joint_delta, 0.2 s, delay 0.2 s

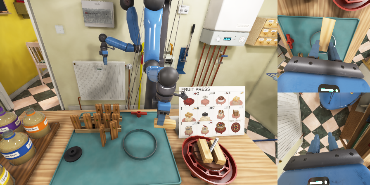R joints 14 -22 133 0 -111 -14, 285 -267 184, 0 0 -100, 0 100 0, 30. L joints 71 11 101 0 -113 -100, 214 608 191, 0 -1 -100, 48 88 -1, 31. Torso joints 813. Base. Camera 507 968 617, -37 -76 -53, -91 41 5

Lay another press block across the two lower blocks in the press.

R499500500499500500500 L576653283496567408469 B500500500
